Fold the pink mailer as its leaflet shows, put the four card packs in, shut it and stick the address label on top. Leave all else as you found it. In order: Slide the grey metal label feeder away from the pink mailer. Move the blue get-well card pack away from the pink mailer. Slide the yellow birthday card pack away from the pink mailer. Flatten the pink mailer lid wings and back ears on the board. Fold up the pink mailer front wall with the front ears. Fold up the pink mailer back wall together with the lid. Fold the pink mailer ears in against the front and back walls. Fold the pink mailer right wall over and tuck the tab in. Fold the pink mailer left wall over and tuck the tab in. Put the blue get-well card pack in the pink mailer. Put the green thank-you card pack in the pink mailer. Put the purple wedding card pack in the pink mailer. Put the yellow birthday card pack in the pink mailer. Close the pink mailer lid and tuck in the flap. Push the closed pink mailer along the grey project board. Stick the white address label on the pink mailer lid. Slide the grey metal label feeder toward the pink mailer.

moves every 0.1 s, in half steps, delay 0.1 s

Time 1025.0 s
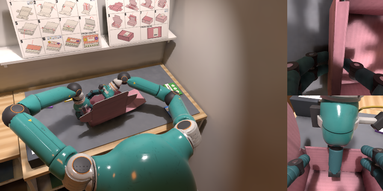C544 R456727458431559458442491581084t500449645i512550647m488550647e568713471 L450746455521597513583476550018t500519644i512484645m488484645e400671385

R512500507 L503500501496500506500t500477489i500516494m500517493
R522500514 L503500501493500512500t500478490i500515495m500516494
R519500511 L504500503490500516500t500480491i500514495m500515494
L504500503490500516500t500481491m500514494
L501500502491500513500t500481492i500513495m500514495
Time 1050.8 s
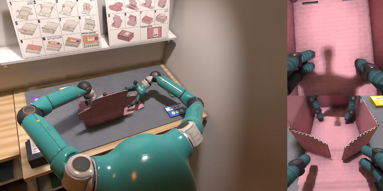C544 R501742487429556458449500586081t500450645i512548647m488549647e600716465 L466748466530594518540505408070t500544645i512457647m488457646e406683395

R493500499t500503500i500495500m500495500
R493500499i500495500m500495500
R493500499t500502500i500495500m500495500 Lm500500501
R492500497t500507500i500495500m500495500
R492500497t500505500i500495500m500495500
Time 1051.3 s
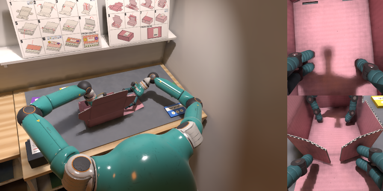C544 R499742485429556458450500586070t500455645i512543647m488542647e599717465 L466748467530594518539505408070t500544645i512457647m488457646e406683395

R491500495t500508500i500491500m500495500
R489500494i500495500m500495500
R486500493t500508500i500492500m500495500
R481500491t500505500m500495500
R474500488501498502500t500505500i500495500m500495500 L501524497t500502501
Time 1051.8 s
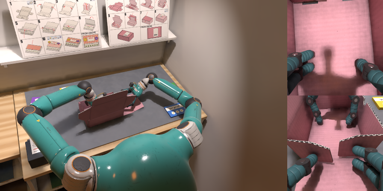C544 R496742484429556458449500586055t500463645i512535647m488535647e598717465 L466748467530594518539505408070t500544645i512457647m488457646e406683395

R467502482t500505499i500496499
R465502481500500500500t500509499i500494499m500493499
R468502484t500505499i500497499m500496499
R478502491t500497500i500503500m500502500 Lm500499501
R486502493t500489501i500510501m500509501
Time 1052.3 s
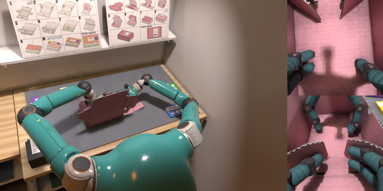C544 R488742479429556458449499586037t500473644i512527646m488528646e594718466 L466748467530594518539505408070t500544646i512457647m488457646e406683395

R489502494t500493501i500506501m500505501
R489502496t500486501i500513501m500510500
R490502498t500492501i500507501m500503500
R490502498t500485500i500515500m500510500
R492502497t500491500i500509500m500504500
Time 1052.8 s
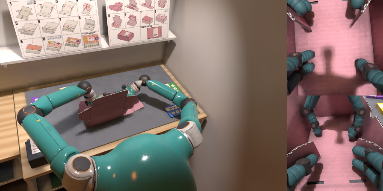C544 R485742477429556458449499586060t500461646i512538647m488537647e592719466 L466748467530594518539505408070t500544646i512457647m488457646e406683395

R495502498t500485499i500515499m500509500
R495500498t500489499 Lt500502500
R496500500t500486499i500514498m500509500
R496502500t500490499i500511498
R496502500t500489499i500512498m500508500 Lm500499502
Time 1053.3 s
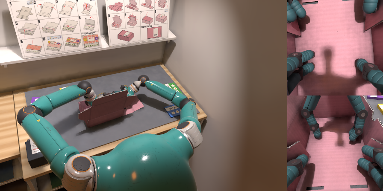C544 R484742476429556458449499586087t500445645i512552647m488547647e591719466 L466748467530594518539505408070t500544645i512457647m488457646e406683395

R501502502t500503500i500500499m500499500
R529502519t500507500i500495500
R563500541t500508500
R582498552t500502501i500498501m500501500 Lm500498501
R581496550499500498500t500508501i500493501m500494500
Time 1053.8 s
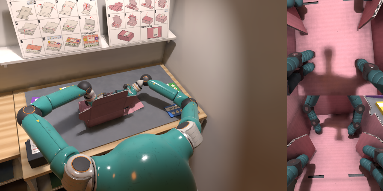C544 R490742480429556458449499586085t500449645i512551646m488549647e595718466 L466748467530594519540506408070t500544645i512457647m488458647e406683395

R568488541t500516500i500487501m500488500
R551478533t500524498i500482500m500482499 Lt500502501
R542476529497502499500t500500499i500496500m500497500
R541476527496504495500t500501500i500494500m500494500
R541480525488514488500t500504501i500495500m500495500e522466501
